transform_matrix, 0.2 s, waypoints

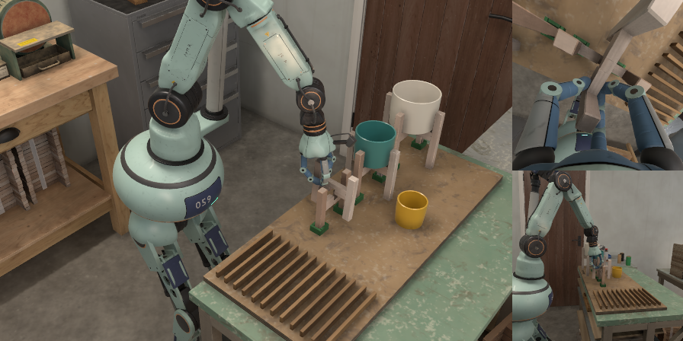R 370 151 142, 20 1 -98, -1 -100 -1, 9, tips 0 -20 146, 6 6 143, -5 7 142. Base. Camera 1064 -888 1118, -53 59 -61, 75 66 -1
matrix: 0.980 -0.011 0.201 0.370 -0.013 -1.000 0.010 0.151 0.201 -0.013 -0.980 0.142; gripper: 0.009; thumb: 0.000 -0.020 0.146; index: 0.006 0.006 0.143; middle: -0.005 0.007 0.142
base: 0.000 0.000 0.000

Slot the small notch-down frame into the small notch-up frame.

matrix: 0.974 -0.010 0.228 0.370 -0.016 -1.000 0.026 0.151 0.227 -0.029 -0.973 0.136; gripper: 0.000; thumb: 0.000 0.001 0.135; index: -0.009 -0.005 0.131; middle: 0.010 -0.006 0.130
base: -0.001 0.000 0.000
